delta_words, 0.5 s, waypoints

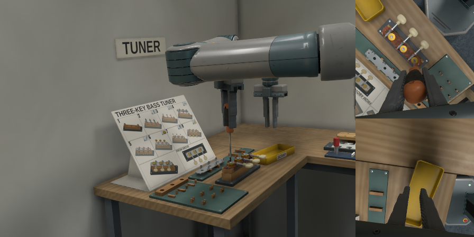R 367 348 1573, 1 100 -1, 81 -1 -59, 22. L 159 272 1284, 0 100 0, 33 0 -94, 33. Base. Camera 475, -1 19 98, 100 6 0

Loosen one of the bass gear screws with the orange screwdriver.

R right 0 L left 1 near 1 cw 65 close 10 B500500500
